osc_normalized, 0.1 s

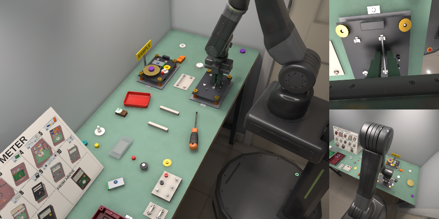R 377 -16 51, 0 0 -100, -99 -16 0, 11. Base. Camera -84 888 947, 45 -51 -73, -79 -61 -5

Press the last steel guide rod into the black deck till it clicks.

[0.012, 0.006, 0.045, 0.000, 0.000, 0.000, 0.81, 0.000, 0.000, 0.000]
